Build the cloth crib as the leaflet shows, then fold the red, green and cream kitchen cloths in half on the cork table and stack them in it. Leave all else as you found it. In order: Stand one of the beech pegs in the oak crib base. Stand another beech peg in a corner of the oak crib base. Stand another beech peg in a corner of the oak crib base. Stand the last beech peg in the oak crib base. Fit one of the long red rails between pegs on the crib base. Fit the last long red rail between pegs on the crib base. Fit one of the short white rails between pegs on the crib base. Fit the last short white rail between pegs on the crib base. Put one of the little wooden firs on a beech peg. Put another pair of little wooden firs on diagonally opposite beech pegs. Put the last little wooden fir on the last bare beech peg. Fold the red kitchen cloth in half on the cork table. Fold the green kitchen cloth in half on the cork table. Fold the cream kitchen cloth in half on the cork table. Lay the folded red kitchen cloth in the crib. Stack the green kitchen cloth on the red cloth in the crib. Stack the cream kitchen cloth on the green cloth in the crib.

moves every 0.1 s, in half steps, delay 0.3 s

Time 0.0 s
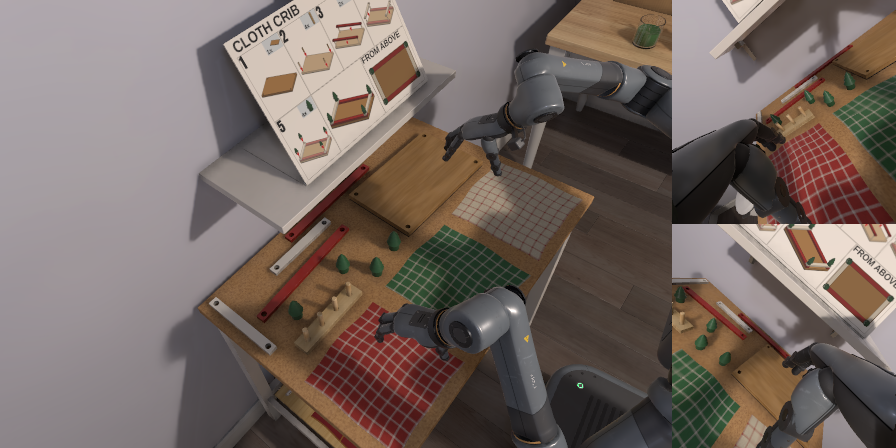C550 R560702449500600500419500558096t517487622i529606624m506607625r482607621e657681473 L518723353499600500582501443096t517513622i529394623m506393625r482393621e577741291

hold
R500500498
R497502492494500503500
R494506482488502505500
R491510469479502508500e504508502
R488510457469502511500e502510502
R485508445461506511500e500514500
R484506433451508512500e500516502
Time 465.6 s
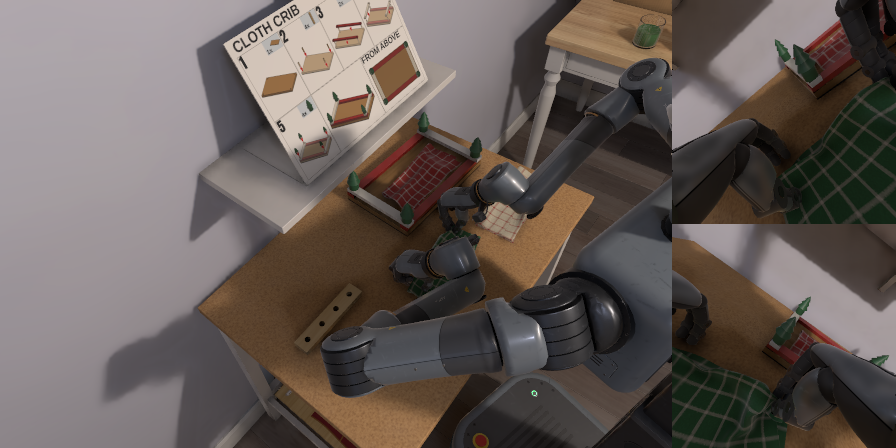C550 R552752444497600493426503568000t517532624i524548624m506548625r486543556e650671464 L525759410500600498578499438041t517482623i526425625m506424624r487459567e491684326

Lm500505500
Lt500497500i499506499m500505500
Lt500497500i499507499m500505500
Lt500496500i499507499m500505500
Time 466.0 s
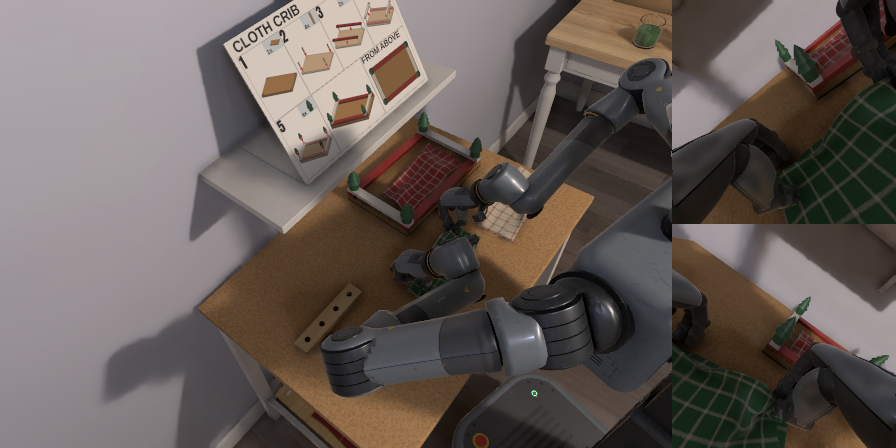C550 R552752444497600493426503568000t517532624i524548624m506548625r486543556e650671464 L525759410500600498578499438032t517478623i526428625m506431624r487459567e491684326

Lm500505500
Lt500496500i500504500m500505500
Lt500495500i500503500m500505500
Lt500495500i500504500m500505500
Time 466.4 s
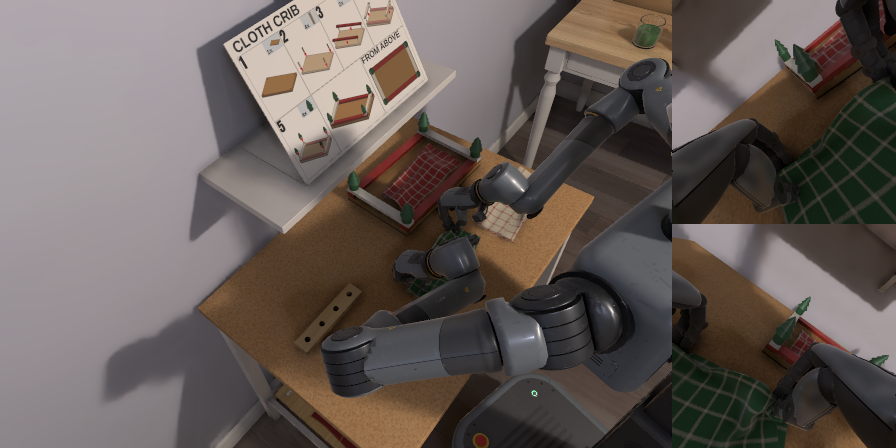C550 R552752444497600493426503568000t517532624i524548624m506548625r486543556e650671464 L525759410500600498578498438023t517476623i525435624m506438625r487459567e491684326

Lt500494500i500504500m500505500
Lt500494500i500504501m500505500
Lt500493500i500504501m500506500
Lt500492499i499505500m500506499
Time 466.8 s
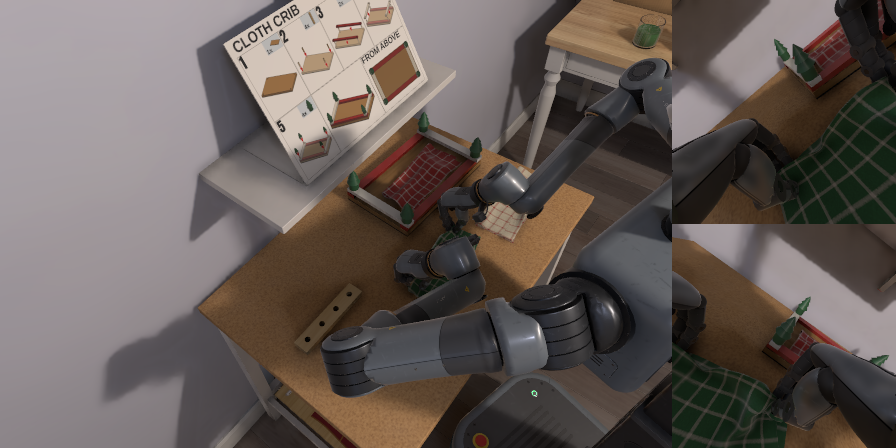C550 R552752444497600493426503568000t517532624i524548624m506548625r486543556e650671464 L525759410501600497578498438015t517473624i525439624m506443625r487459567e491684326

Lt501492499i499507499m500506499
Lt501492499i499508499
Lt501497499
Lt501495499i500504499
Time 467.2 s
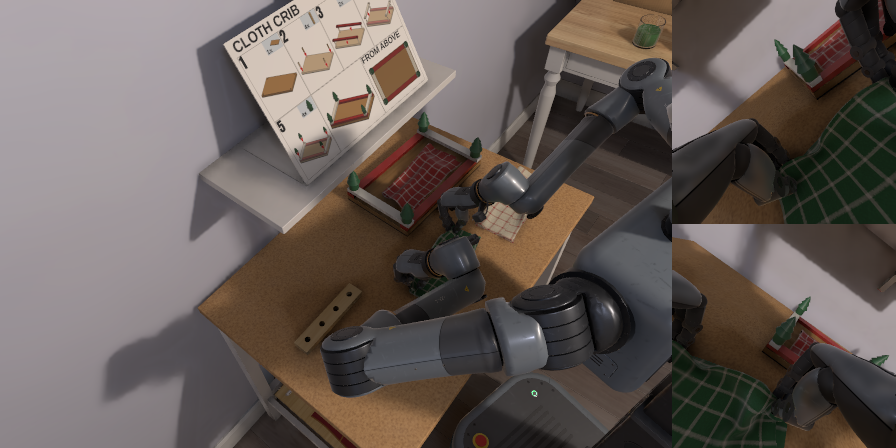C550 R552752444497600493426503568000t517532624i524548624m506548625r486543556e650671464 L525759410500600498578498438005t516468624i524445625m506449625r487459567e491684326

Lt501490497i500504498m500505497r500500499
Lt502486497i500505498m500507497r500500497
Li500506498
Lr500500497
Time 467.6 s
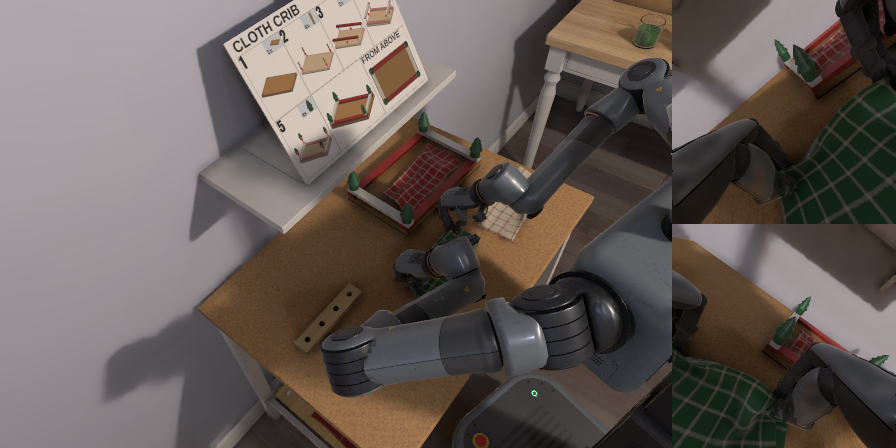C550 R552752444497600493426503568000t517532624i524548624m506548625r486543556e650671464 L525759410500600498578498438003t516468624i524448625m506450625r487459567e491684326

Lt502486496r500500497
Lm500507496r500500497
Lr500500497
Lr500500497
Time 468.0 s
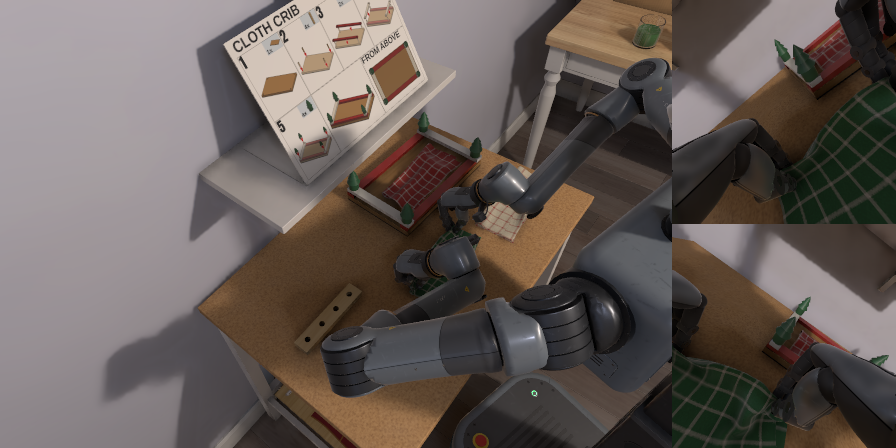C550 R552752444497600493426503568000t517532624i524548624m506548625r486543556e650671464 L525758410500600498578498438002t516467624i524448625m506450626r487459563e491684326

hold
Lr500499497
hold
hold
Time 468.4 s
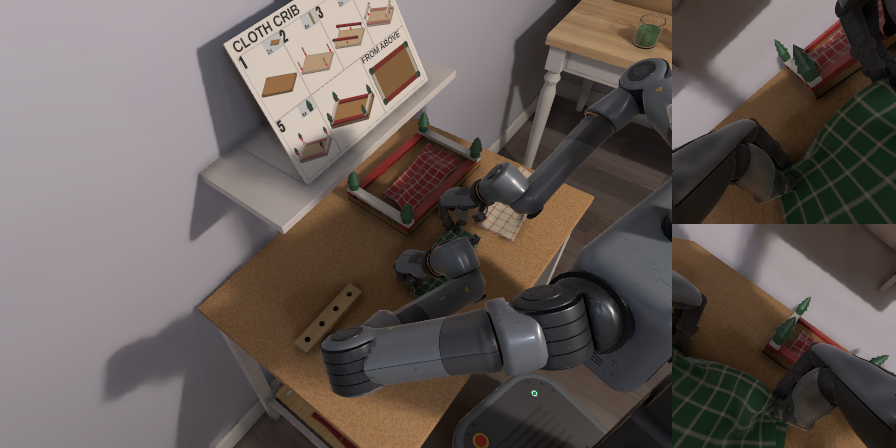C550 R552752444497600493426503568000t517532624i524548624m506548625r486543556e650671464 L525759410500600498578498438001t516467624i524448625m506451625r487459559e491684326

R500498500 L498502498t502483495i499509497m500508496r500499499
R500494500 L498496498
R500492500 L498490500
R500488500 L500482500502502500500t503483495
R502486498 L500476500
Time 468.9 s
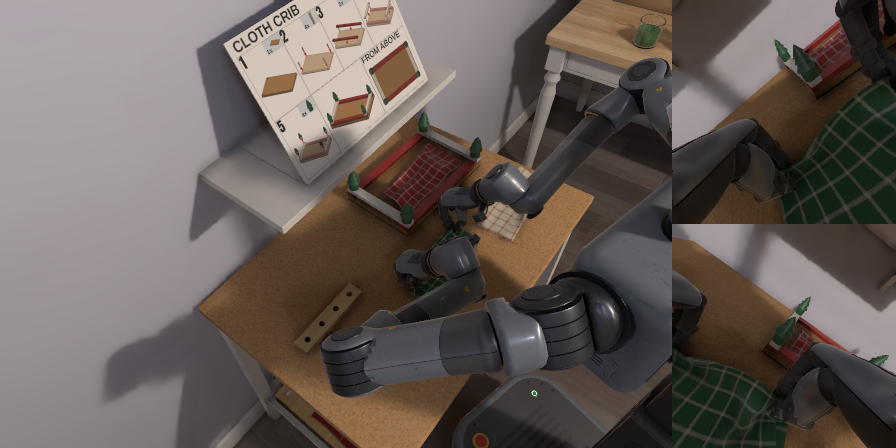C550 R552752444497600493426503568000t517532624i524548624m506548625r486543556e650670464 L525758410500600498578498438000t516466624i524448625m506451625r486458557e491683326

R502484498 L500474500502502498500i499508497
R502486498502500498500 L500474498
R502486498 L500474498502502498500
R502486498 L498474500502504500500e496476494
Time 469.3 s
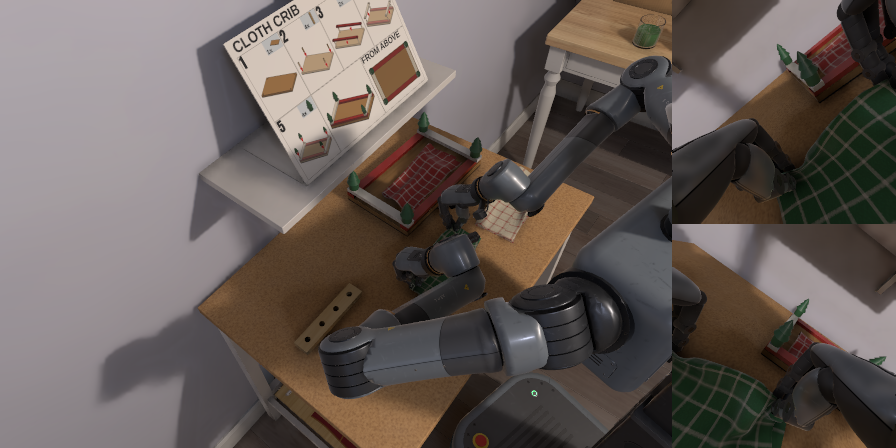C550 R552749444497600493426503568000t517532624i524548624m506548625r486543556e651669464 L525755410500600498578499437000t516466624i524449625m506451626r486457556e490682325

R502484498 L498474500
R502484498 L498474498500502498500
R502484500502500498500 L498474498500502498500
R502486498 L498476498502504498500
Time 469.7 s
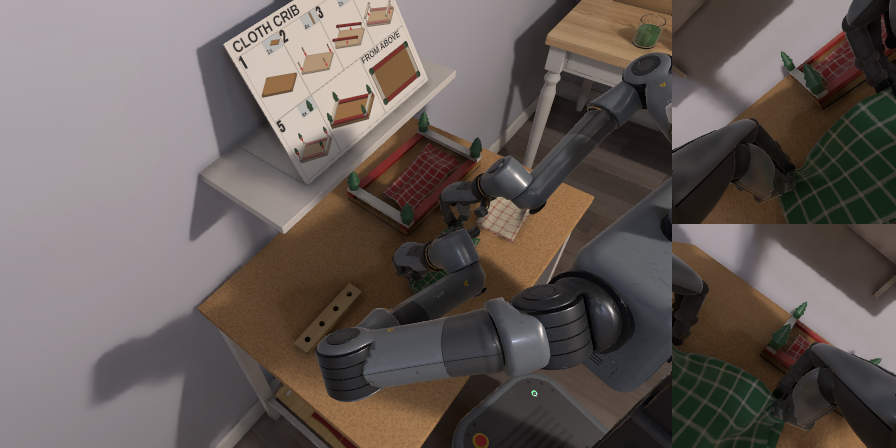C550 R552746443498600493426503568000t517532624i524548624m506548625r486543556e651667464 L524749410501600500577499436000t516466624i524449625m506450626r486457556e489678323

R502486498 L498476500
R502488498 L504478502502504498500e506526475
R500490500 L500482500e517566464
R500492500502500500500 L496488496e519568466
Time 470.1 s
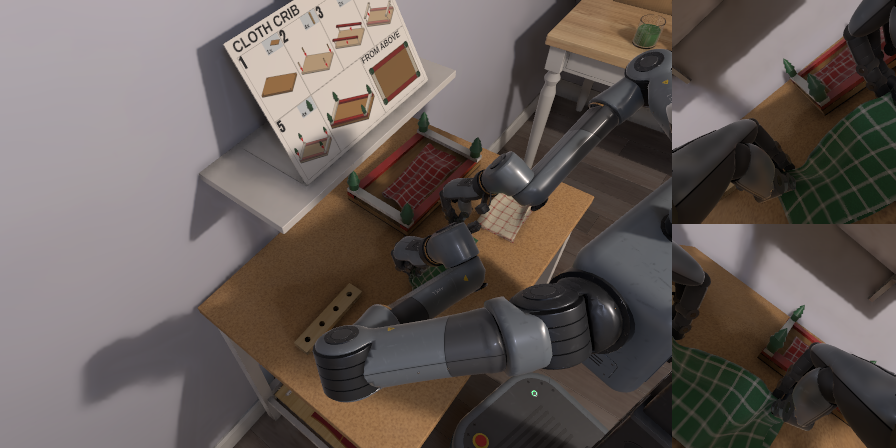C550 R553743443499600494426503568000t517532624i524548624m506548625r486543556e651666464 L524744409503600500575498434000t516466624i524449625m506450626r486457556e489674321

R500494498 L496492498e514546479
L498496500e509528489
R500498500 L500498500e505516494
Le504512496
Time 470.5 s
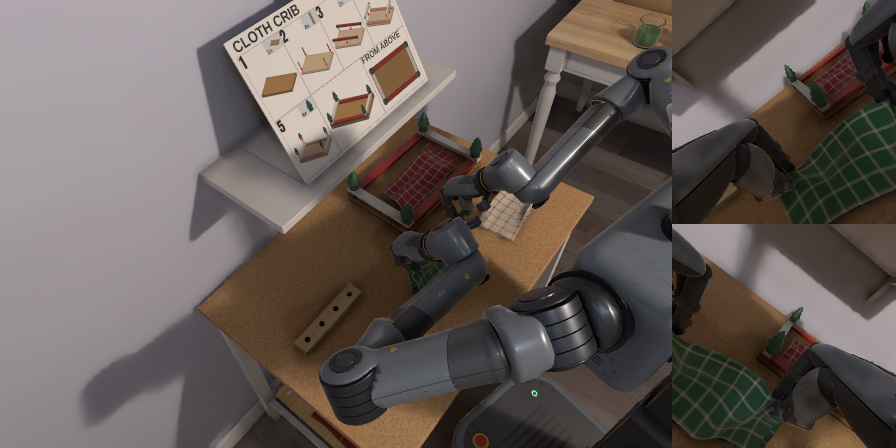C550 R553741443499600495426503568000t517532624i524548624m506548625r486543556e652664464 L524740409504600501574498433000t516466624i524449625m506450626r486457556e491683315

hold
hold
hold
hold
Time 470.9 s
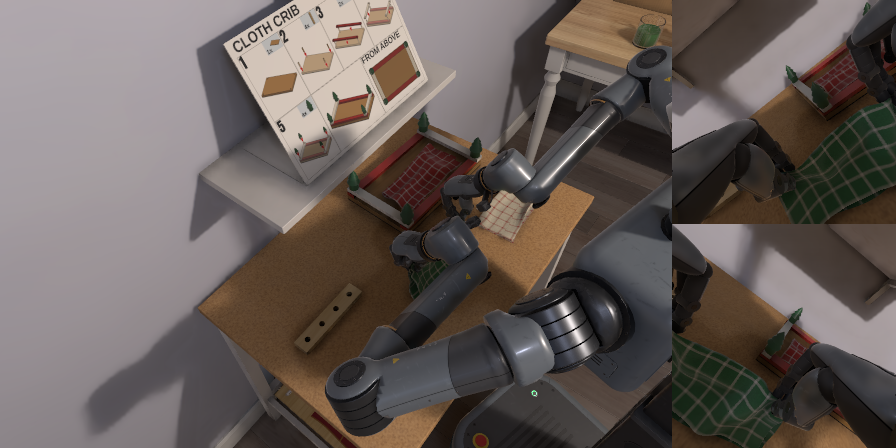C550 R553740443499600495426503568000t517532624i524548624m506548625r486543556e651664464 L524739409504600501574498433000t516466624i524449625m506450626r486457556e493688313

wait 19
R502490502 L502490504e508524497
R504480506 L505478508e518550498
R505468510 L505468510e526566504
R507460513 L505460512e529566512
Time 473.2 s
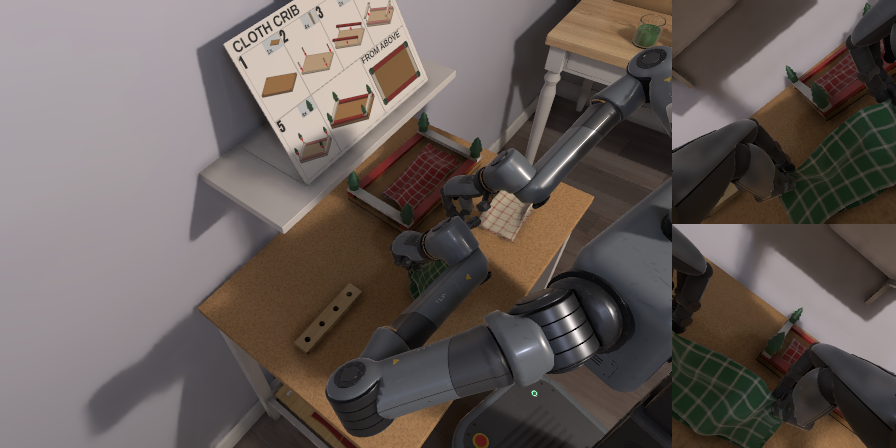C550 R553740443499600495426503568000t517532624i524548624m506548625r486543556e652664464 L524739409503600501574498433000t516466624i524449625m506450626r486457556e494689313

R512456519 L510458517e516544527
R514460527 L514462525500502502500e504520542
R521472536500502500500 L519472536
R528488544e542478492 L524486546500502500500
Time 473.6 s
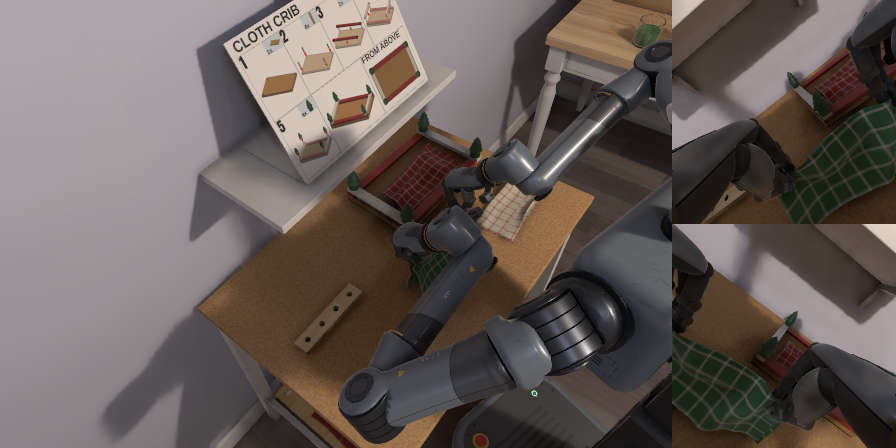C550 R554734445499600495426503568000t517532624i524548624m506548625r486543556e654660464 L524733411504600501574498433000t516466624i524449625m506450626r486457556e498700314

R532496549500502498500 L529494552500504500500
R532496549500504498500 L529498552
R532496549500504500500 L527496552500502500500
R530496550 L526496550500504500500
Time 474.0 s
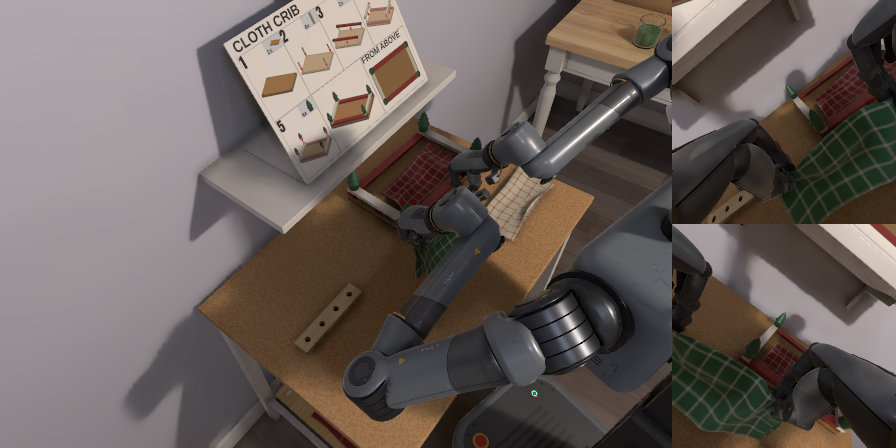C550 R559728453499600495427503568000t517532624i524548624m506548625r486543556e664654462 L529727420503600501573498432000t516466624i524449625m506450626r486457556e499704329

R530496550500504500500 L528498550
R532498549 L529498552502502500500
R532498547500504500500 L529496552502502500500e515494553
R532498549 L529496552502504500500
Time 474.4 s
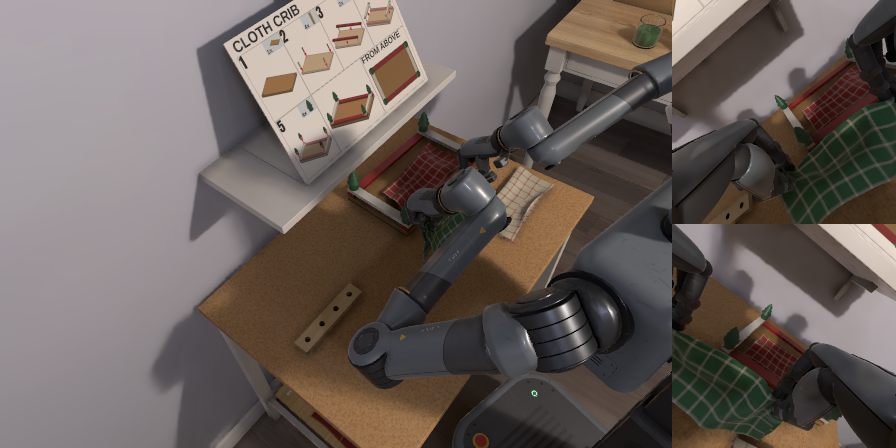C550 R565727463499600495428503570000t517532624i524548624m506548625r486543556e670653461 L534726429503600500572498430000t516466624i524449625m506450626r486457556e502705339

R532498549500502500500 L529498552
R532496547500502500500 L526498550500504500500
R528496540500504500500 L524496542
R521498532 L519498533
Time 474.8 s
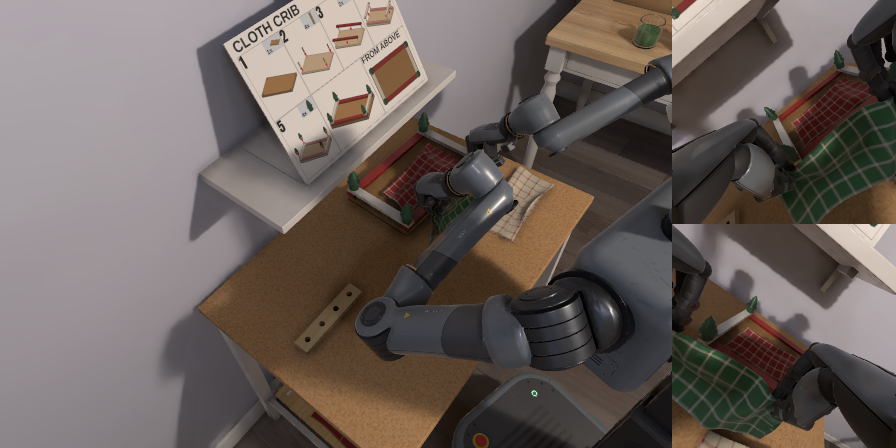C550 R572727473499600495430503572000t517532624i524548624m506548625r486543556e677651458 L540726441503600501570498429000t516466624i524449625m506450626r486457556e505705351

R514498523 L512498523
R510498517 L510498517502502500500
R507498509 L507500511
R504500504 L504500506
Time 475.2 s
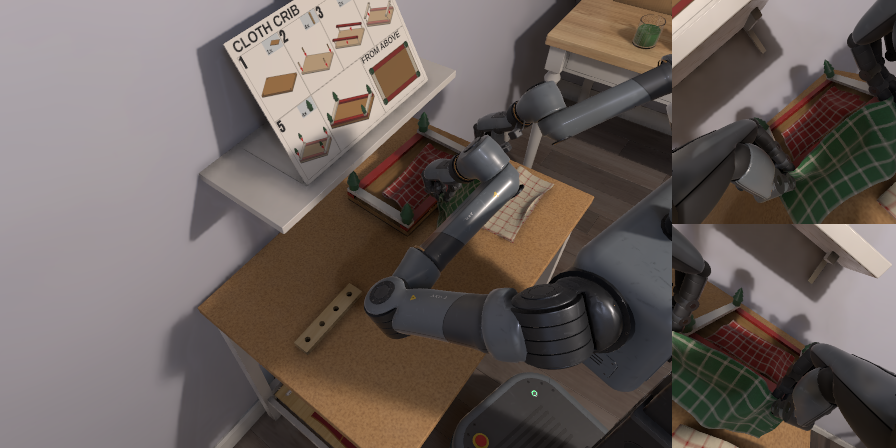C550 R578727482499600494432503573000t517532624i524548624m506548625r486543556e682650455 L546726450503600500569498428000t516466624i524449625m506450626r486457556e510704362

R502500502
hold
L498500500
hold
